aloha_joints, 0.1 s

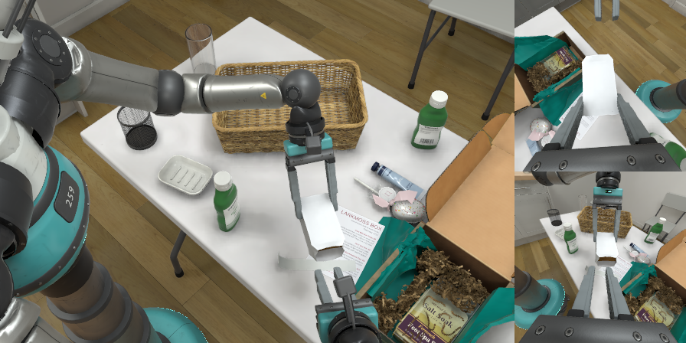R joints 37 24 -24 75 -91 89 -74, 448 -45 247, -7 83 -55, 100 9 -1, 20. L joints 30 29 -22 92 -115 90 -54, 446 114 204, 10 -53 -84, -98 -18 -1, 56. Torso joints 337. Camera 352 -402 1029, -1 59 -80, 100 -4 -4
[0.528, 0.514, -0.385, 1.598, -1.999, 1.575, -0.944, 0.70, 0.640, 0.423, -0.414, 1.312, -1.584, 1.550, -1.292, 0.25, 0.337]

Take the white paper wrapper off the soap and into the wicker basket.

[0.567, 0.519, -0.399, 1.572, -1.952, 1.620, -1.009, 0.57, 0.623, 0.390, -0.442, 1.316, -1.616, 1.503, -1.288, 0.12, 0.337]
